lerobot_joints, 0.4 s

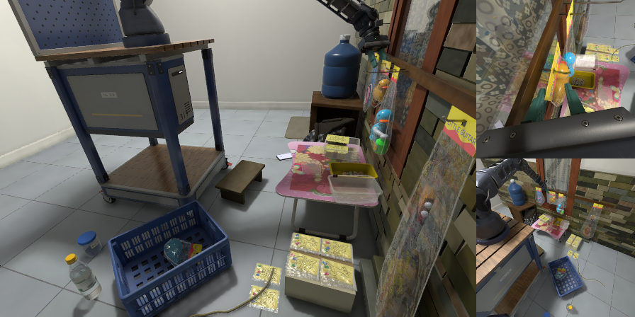R joints -24 80 -9 44 -39 60 -71, 1119 131 695, 28 -61 -74, -90 -43 0, 34. Camera 873 -1044 863, -30 82 -48, 95 30 -8
{"j1.pos": -23.9, "j2.pos": 79.8, "j3.pos": -8.6, "j4.pos": 44.5, "j5.pos": -39.3, "j6.pos": 60.2, "j7.pos": -71.4, "grip.pos": 31}

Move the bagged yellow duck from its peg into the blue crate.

{"j1.pos": -23.5, "j2.pos": 79.5, "j3.pos": -8.9, "j4.pos": 45.7, "j5.pos": -39.5, "j6.pos": 59.2, "j7.pos": -71.1, "grip.pos": 31}
